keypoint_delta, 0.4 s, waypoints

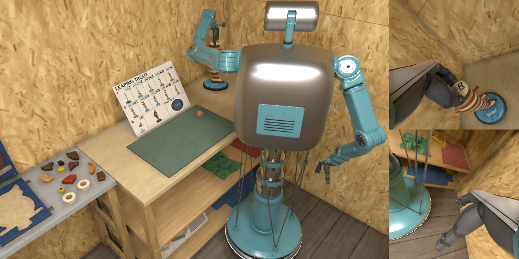R 641 1313 1250, -10 96 -26, -13 25 96, 96, tips 15 -12 123, 21 106 124, 4 106 125. L 93 785 1919, 3 100 -1, -20 0 -98, 31, tips 15 -21 124, 21 -67 126, 4 -68 125. Base. Camera 1950, -3 61 79, 100 5 0

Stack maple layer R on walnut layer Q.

R500500500t500500500 L500500501498499494499500503t500501500i500499500m500498500 B500500500
